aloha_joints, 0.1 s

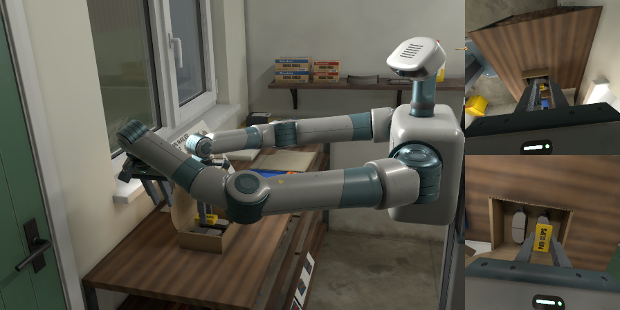R joints 84 -3 -77 54 77 -97 57, 717 75 93, 0 0 -100, 2 100 0, 38. L joints 89 32 -62 53 97 -102 -67, 764 272 245, -1 -43 -91, 100 -2 0, 35. Torso joints 645. Base. Camera 167 1353 821, 31 -89 -34, -95 -31 -6
[1.561, 0.565, -1.089, 0.927, 1.693, -1.789, -1.166, 0.27, 1.464, -0.054, -1.342, 0.940, 1.340, -1.691, 0.989, 0.30, 0.645, 0.000, 0.000, 0.000]

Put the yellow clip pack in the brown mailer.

[1.561, 0.564, -1.089, 0.926, 1.693, -1.789, -1.166, 0.27, 1.443, -0.051, -1.350, 0.945, 1.328, -1.674, 0.990, 0.22, 0.645, 0.000, 0.000, 0.000]
